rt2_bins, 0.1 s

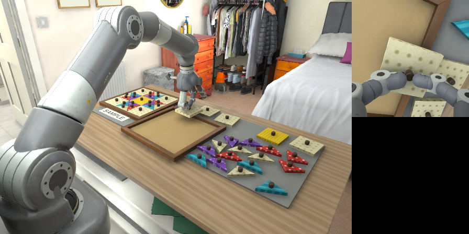R 773 178 76, 15 3 -99, 96 22 16, 8, tips 0 -18 158, 30 105 170, 0 13 160, -30 110 169. Base. Camera -46 -461 533, 67 59 -44, 66 -75 -1

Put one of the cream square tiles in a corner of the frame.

0 122 143 127 128 128 129 255 128 128 128 128 128 128 128 128 128 128 128 128 128 128 128
